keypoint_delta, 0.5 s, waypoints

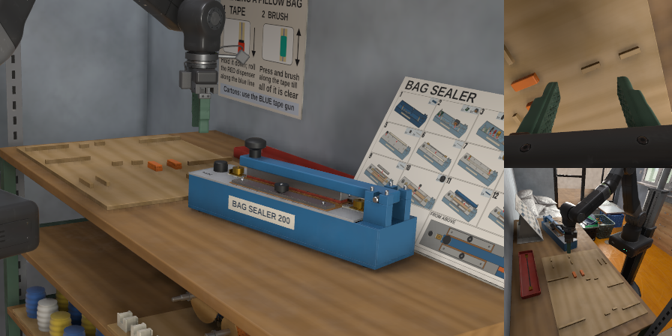R -97 331 1734, 0 100 0, 27 0 -96, 58. Base. Camera 461, 1 24 97, 100 -4 0

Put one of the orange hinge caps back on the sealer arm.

R440565596478500491520500511 B500500500
